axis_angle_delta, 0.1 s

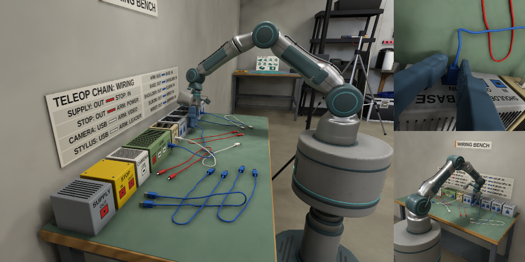R 669 126 865, -6 27 -96, -24 93 27, 21. Base. Camera 93 1097 1239, 46 -82 -34, -87 -49 0

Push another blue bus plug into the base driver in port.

position: 0.0 0.0 0.0; rotation: 0.17 -0.60 0.78 0.3; gripper: 3.0
base: 0.0 0.0 0.0
